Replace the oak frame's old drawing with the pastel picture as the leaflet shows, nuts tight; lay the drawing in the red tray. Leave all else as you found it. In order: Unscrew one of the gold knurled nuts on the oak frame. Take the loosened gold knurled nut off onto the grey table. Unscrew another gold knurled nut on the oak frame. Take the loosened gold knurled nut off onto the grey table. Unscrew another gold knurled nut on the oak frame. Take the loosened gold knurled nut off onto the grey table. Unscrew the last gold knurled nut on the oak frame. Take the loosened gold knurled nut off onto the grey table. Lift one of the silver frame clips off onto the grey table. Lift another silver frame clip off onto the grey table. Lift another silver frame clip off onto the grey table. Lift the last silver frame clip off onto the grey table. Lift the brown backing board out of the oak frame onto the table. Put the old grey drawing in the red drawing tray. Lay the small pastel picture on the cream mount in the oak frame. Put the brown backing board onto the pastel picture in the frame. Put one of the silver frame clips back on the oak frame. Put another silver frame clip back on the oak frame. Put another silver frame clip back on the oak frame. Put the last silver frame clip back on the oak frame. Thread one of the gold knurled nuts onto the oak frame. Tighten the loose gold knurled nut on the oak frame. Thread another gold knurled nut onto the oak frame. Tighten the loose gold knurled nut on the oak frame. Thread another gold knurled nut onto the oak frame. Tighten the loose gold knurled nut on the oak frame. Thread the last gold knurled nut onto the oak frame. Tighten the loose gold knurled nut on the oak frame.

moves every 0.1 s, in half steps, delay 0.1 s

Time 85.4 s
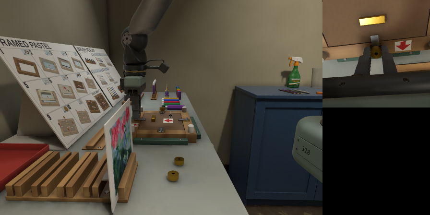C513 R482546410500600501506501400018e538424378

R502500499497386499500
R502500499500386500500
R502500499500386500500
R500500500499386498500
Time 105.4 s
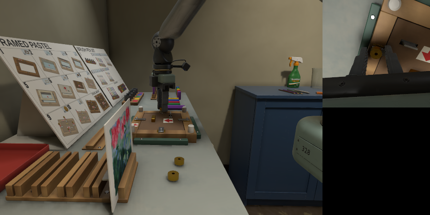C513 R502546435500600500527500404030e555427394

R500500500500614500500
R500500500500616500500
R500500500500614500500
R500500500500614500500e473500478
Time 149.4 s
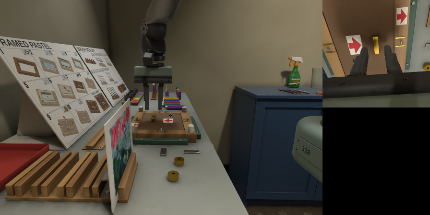C513 R495539409499600500400499502029e541415366

hold
hold
R500512500
R500524500
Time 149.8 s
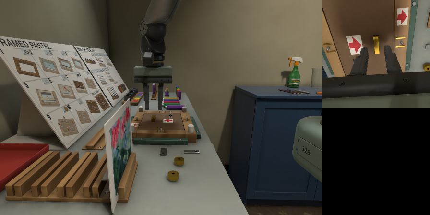C513 R495539409500600500400500502029e540416366

R500532500
R500534500
R501524502
R501514502
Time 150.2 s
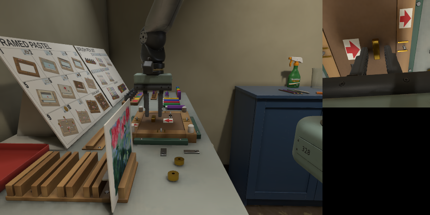C513 R495546409500600500400500502029e538419368

hold
hold
R500500500500500500471
hold
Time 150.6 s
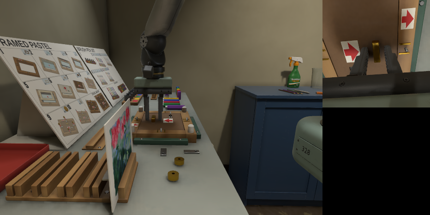C513 R495548409500600500400500502029e537420369

hold
hold
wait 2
R500490500
R500478500
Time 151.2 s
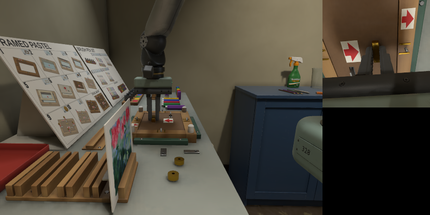C513 R495548409500600500400500502011e537420369

R500470500
R498464501500498500500
R496462509500492500500
R492464520500480500500
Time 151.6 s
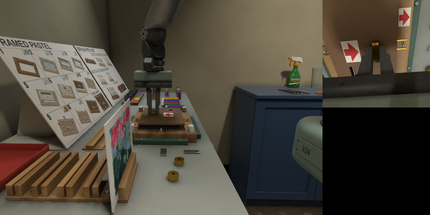C513 R495542410500600500400500501011e539417367

R481478546500456500500
R472492571500432500500
R463502594500412500500
R456500606500398500500
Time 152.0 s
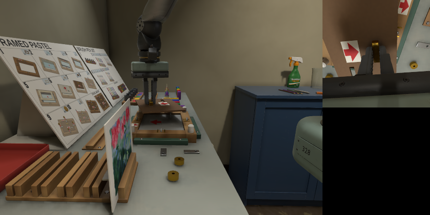C513 R491536419500600500405500469011e541419372

R455500612500392500500
R456502611501392502500
R462504596501406502500
R470510577501426502500
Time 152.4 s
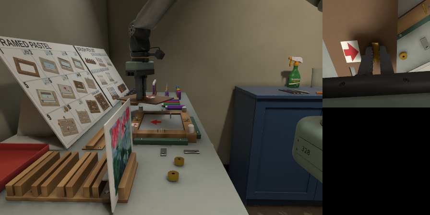C513 R482537443500600499457500410011e540434391

R480534549503452501500
R489556526502474499500
R494560510500488500500
R497552504
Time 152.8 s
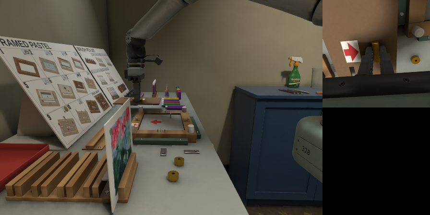C513 R477544456501600500496500400011e538449400

R500534500e501518511
R499518498500500500517
R502508499
hold
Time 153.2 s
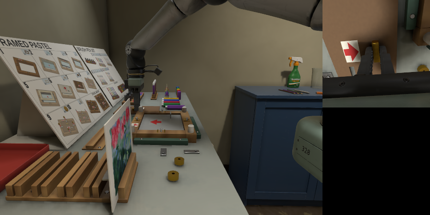C513 R477552456500600500498500400026e537454402

hold
hold
hold
R500482500
R499462498500502500500
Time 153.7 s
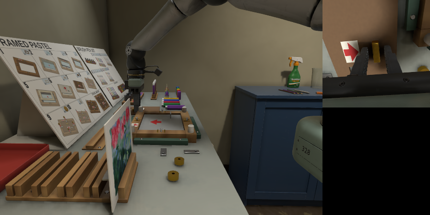C513 R477552456500600500498500400028e537454402

R503446494500508500500
R513444486500518500492
R528460472500538500500
R544482454500560500500
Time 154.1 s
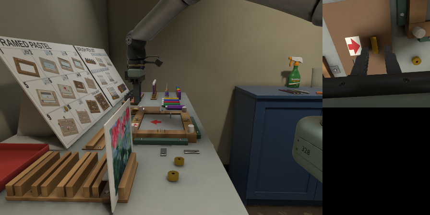C513 R478542455500600500491500400020e539446399

R558496438500582500500
R569498425500596500500
R575500420500604500500
R575500423499604498500
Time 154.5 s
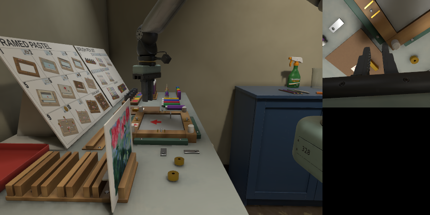C513 R490540441500600500437500423020e543429389

R568500428497596499500
R560500437497582499500
R544498454499560498500
R525500474500536500500
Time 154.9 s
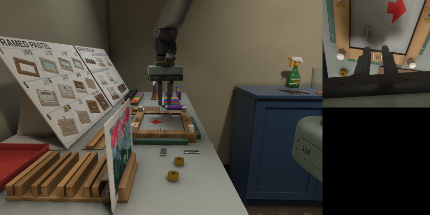C513 R506540425500600500401500485020e546417376

R511502487500516500500
hold
hold
hold
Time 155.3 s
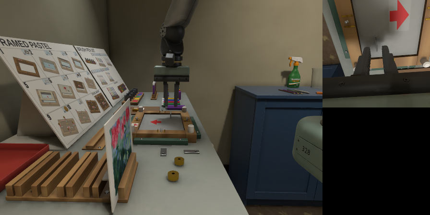C513 R509540422500600500400500502020e547415372

R500512500
R498526501
R499536503
R501538502
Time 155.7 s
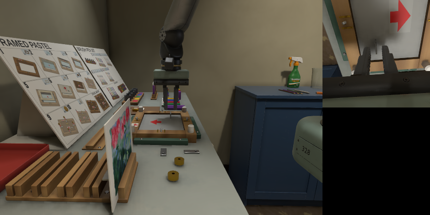C513 R509543422500600500400500502020e545416374

R500528500
R500516500
hold
hold
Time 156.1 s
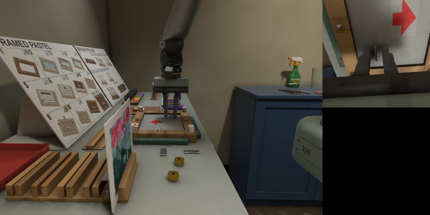C513 R509549422500600500400500502020e543420376

R500500500500502500480
hold
hold
hold
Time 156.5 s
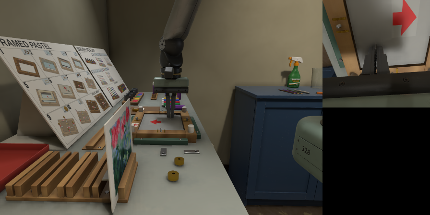C513 R509549422500600500400500503002e543420376

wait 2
R500488500
R500476500
R498454496
R493436490
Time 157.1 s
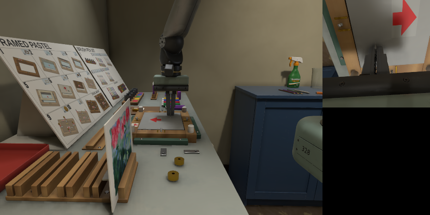C513 R509546422500600500400500502002e544418375

R474428468
R456430446
R446430431
R440430425
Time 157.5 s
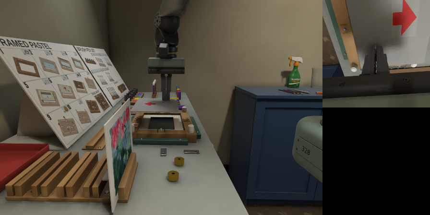C513 R504531415500600500400500502002e547411365

R435432419e513478452
R433438415
R433452411
R428472405
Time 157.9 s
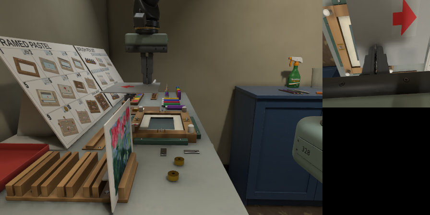C513 R490516398500600501400500503002e550406354

R427494403
R427510403
R427522400
R428528402
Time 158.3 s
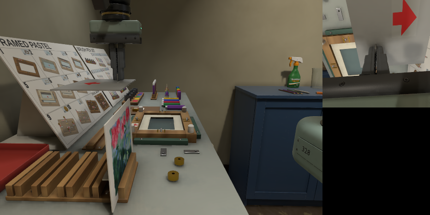C513 R473514376500600500400500503002e544407346

R429532404
R427534407
R416538422
R406544441
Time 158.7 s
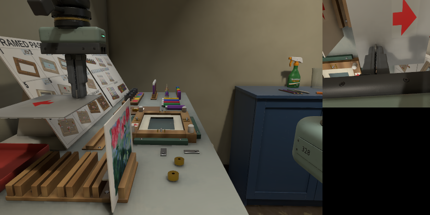C513 R457521355500600500400500503002e532414339

R398552477
R396556509
R406560527
R420560528
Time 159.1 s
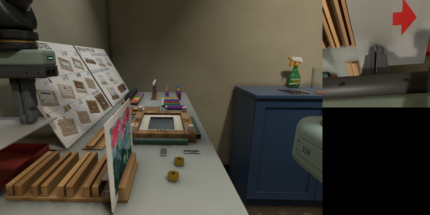C513 R435532348501600500400501503002e515432337

R450554521
R480546513
R495526507
hold
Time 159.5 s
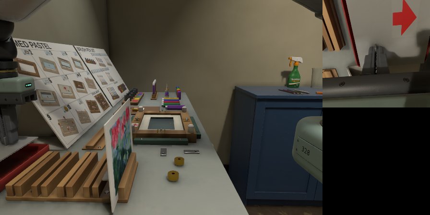C513 R424544352500600500400500503002e505448339

hold
hold
R500514500
R500528500
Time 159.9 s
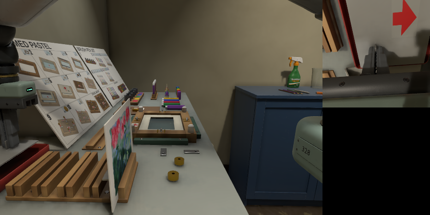C513 R423545352500600500400500503002e505449340

R500532500
R500528500
R500518500
R500510500500500500518
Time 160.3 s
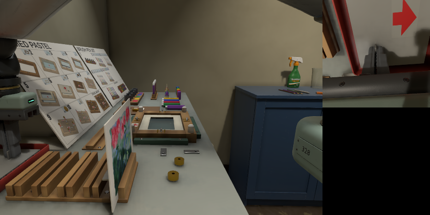C513 R423551352500600500400500503002e504452340

hold
R500502500
hold
hold
hold
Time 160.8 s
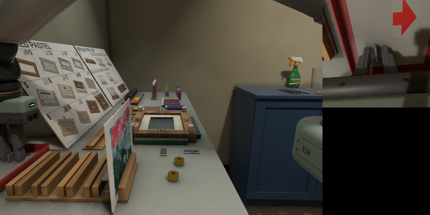C513 R423552352500600500400500503020e503453340

R500482500
R502462499
R505442497502504499500
R512436494506512499526
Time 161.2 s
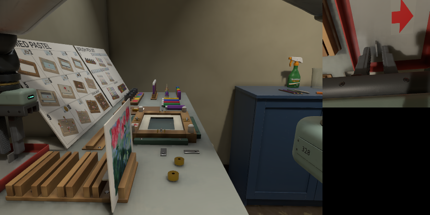C513 R424547352500600500400500503020e504451340

R531454486515528499500
R551476476525548496500e520456440
R574492464534568487500e518472414
R594496455539584480500e512494399
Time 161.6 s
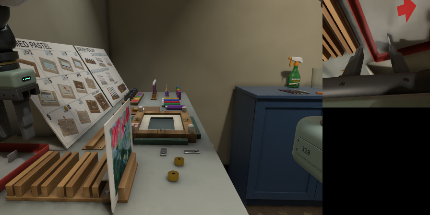C513 R432538348505599514405500531046e509440331

R603496446540590472500e504516408
R608496443538592464500e493534431
R608496439531592459500
R606496435522590457500
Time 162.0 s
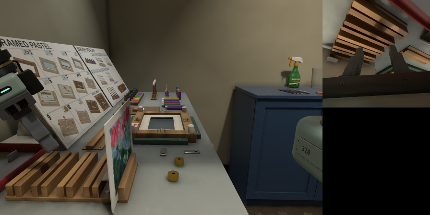C513 R455537336541588525447501585046e510442312

R589494442513578460500
R568496453505560466500
R542504471501538477500
R521512484501520488500
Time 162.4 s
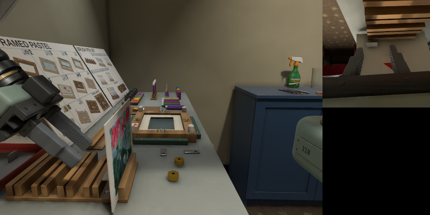C513 R473536325570571503497500600046e508447310

R508510494500508496500
hold
hold
R515514499
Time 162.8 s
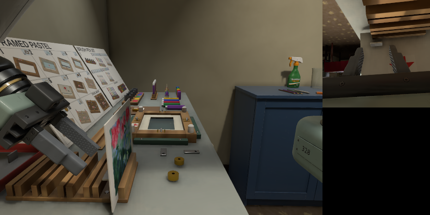C513 R474538323573569499502500600046e507449310

R529524499
R530526498e505498484
R527524500e505504475
R521518501e505504479
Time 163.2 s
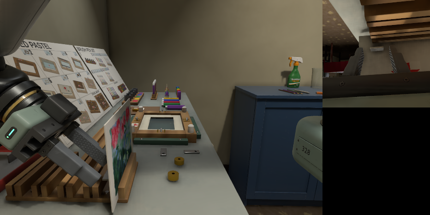C513 R480543323573568498502500600046e508448308

R511510499
hold
hold
R500500500499500498460
